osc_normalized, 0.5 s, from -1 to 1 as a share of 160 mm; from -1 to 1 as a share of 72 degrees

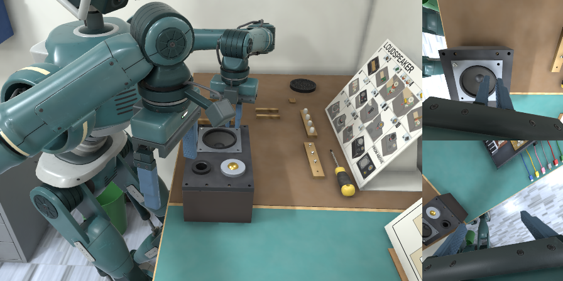R 382 -313 309, 0 0 -100, 0 -100 0, 110. L 339 90 155, 1 -1 -100, 99 12 1, 14. Base. Camera 591 -676 656, -31 76 -57, 93 38 0

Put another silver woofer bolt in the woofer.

[0.000, 0.000, 0.000, 0.000, 0.000, 0.000, -1.00, 0.136, 0.063, -0.036, 0.001, 0.001, 0.319, 0.64, 0.000, 0.000, 0.000]
